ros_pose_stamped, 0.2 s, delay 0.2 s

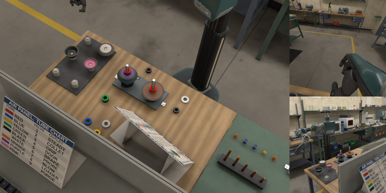R 614 -490 1060, 51 10 -85, 18 -98 -1, 34, tips 15 13 109, 16 80 110, 6 44 75, -10 40 66, -22 39 60. Base. Camera 1213 899 2506, -34 -40 -85, -80 60 4
pose: {position: {x: 0.6141, y: -0.4903, z: 1.0600}, orientation: {x: -0.959, y: -0.087, z: -0.270, w: 0.028}}
gripper: {position: 0.0335}
thumb: {thumb_x: 0.0155, thumb_y: 0.0134, thumb_z: 0.1093}
index: {index_x: 0.0156, index_y: 0.0801, index_z: 0.1101}
middle: {middle_x: 0.0063, middle_y: 0.0437, middle_z: 0.0748}
ring: {ring_x: -0.0102, ring_y: 0.0403, ring_z: 0.0659}
little: {little_x: -0.0217, little_y: 0.0388, little_z: 0.0596}
base: {forward: 0.0000, left: 0.0000, turn_left: 0.000}

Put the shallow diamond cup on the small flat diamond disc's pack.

pose: {position: {x: 0.6338, y: -0.4306, z: 1.0412}, orientation: {x: -0.969, y: -0.122, z: -0.211, w: 0.029}}
thumb: {thumb_x: 0.0157, thumb_y: 0.0134, thumb_z: 0.1093}
index: {index_x: 0.0158, index_y: 0.0801, index_z: 0.1096}
middle: {middle_x: 0.0063, middle_y: 0.0436, middle_z: 0.0751}
ring: {ring_x: -0.0103, ring_y: 0.0410, ring_z: 0.0651}
little: {little_x: -0.0215, little_y: 0.0388, little_z: 0.0596}
base: {forward: 0.0000, left: -0.0002, turn_left: 0.000}
